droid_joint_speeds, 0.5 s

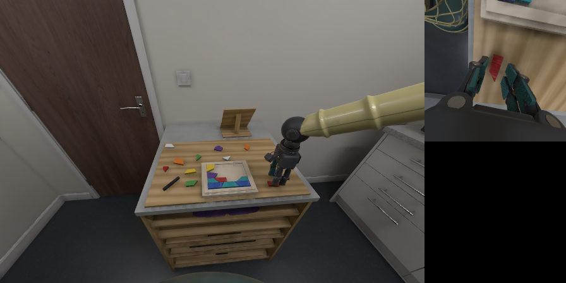R joints 156 42 20 131 -61 -54 -37, 542 -269 64, 1 0 -100, 100 -4 1, 38. Torso joints 525. Base. Camera 138 0 531, 82 1 -58, 1 -100 0

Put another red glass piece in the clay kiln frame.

[-0.06, -0.02, -0.03, 0.01, -0.06, 0.08, 0.04, 0.66, 0.000, 0.000, 0.000, 0.000]
